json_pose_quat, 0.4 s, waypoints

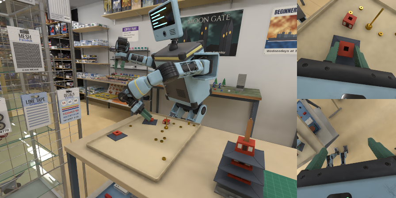R 438 -278 314, 17 0 -98, 0 -100 0, 110. L 437 150 33, -53 56 -64, 73 69 0, 39. Base. Camera 976 865 386, -58 -78 -25, -81 59 3
{"right": {"position": [0.438, -0.278, 0.314], "rotation": [0.002, -0.996, 0.002, -0.087], "gripper": 0.110}, "left": {"position": [0.437, 0.150, 0.033], "rotation": [0.390, -0.358, -0.832, -0.166], "gripper": 0.039}, "base": [0.000, 0.000, 0.000]}

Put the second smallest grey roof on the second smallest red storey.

{"left": {"position": [0.437, 0.151, 0.044], "gripper": 0.029}}
